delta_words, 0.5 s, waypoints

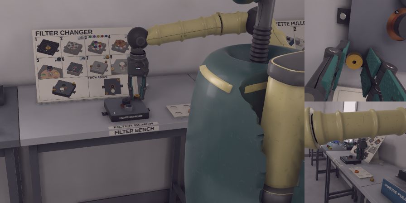R -35 666 1555, 0 100 1, -99 0 -14, 31. Base. Camera 717, 2 41 91, 100 -4 0

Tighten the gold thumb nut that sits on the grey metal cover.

R away 1 ccw 17 close 18 B500500500
